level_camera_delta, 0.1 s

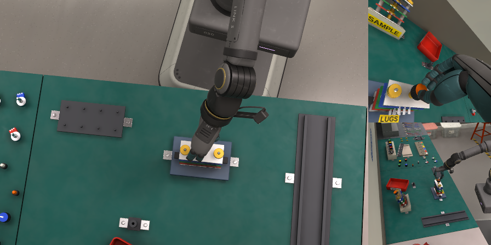R 29 1195 195, -2 100 -3, -59 -4 -81, 10, tips 13 28 104, 18 51 105, 4 51 105. Base. Camera 1344, -1 98 21, 100 1 0

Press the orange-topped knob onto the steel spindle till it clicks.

R500501500500500500490t500502500i500497500m500497500 B500500500
